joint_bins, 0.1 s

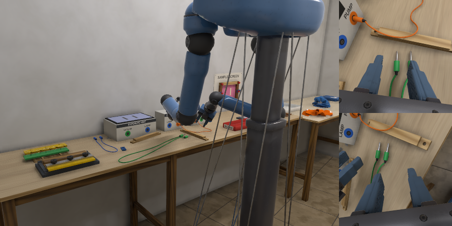R joints -37 -21 129 -29 -81 -87, 393 -114 939, 62 -13 -77, -69 -56 -46, 42. L joints -19 14 85 34 -72 110, 553 -77 913, 24 -65 -72, -97 -14 -20, 43. Torso joints 737. Base. Camera -764 1011 1371, 77 -59 -23, -60 -80 1

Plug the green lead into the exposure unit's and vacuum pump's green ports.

128 128 128 128 128 128 113 128 130 120 132 132 137 115 128 128 128 128
